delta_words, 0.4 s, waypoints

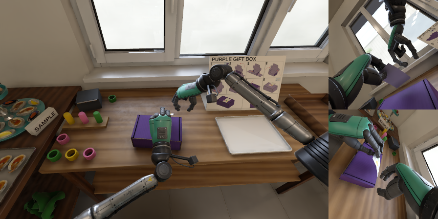R 88 430 450, 3 99 11, -97 0 26, 30, tips 15 24 124, 24 69 125, 6 69 125, -10 40 66, -21 39 60. L -1 420 395, -9 40 91, -3 91 -41, 0, tips 16 -46 121, 24 -56 124, 7 -55 124, -10 -43 56, -22 -42 51. Base. Head -3 40. Camera 589, 0 70 72, 100 0 0

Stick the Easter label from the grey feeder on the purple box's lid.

R left 1 tipaway 0t500500499i500501500m499500501r500500499l500500499 L left 6 down 30 near 10 ccw 3t501485493i497512495m498510494r500501500l500500500 B500500500
